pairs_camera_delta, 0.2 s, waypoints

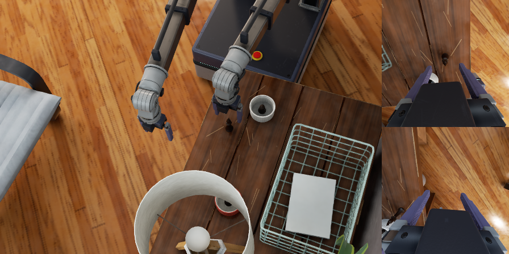R -109 20 1700, 11 41 90, -90 -34 26, 80. L 127 -39 1699, 11 41 91, -90 -34 26, 70. Camera 1636, -11 -41 -90

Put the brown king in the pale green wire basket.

R: position x=+0 y=+0 z=+1 | L: position x=+0 y=+1 z=+1 rotation rx=+0.0 ry=-0.1 rz=+0.0
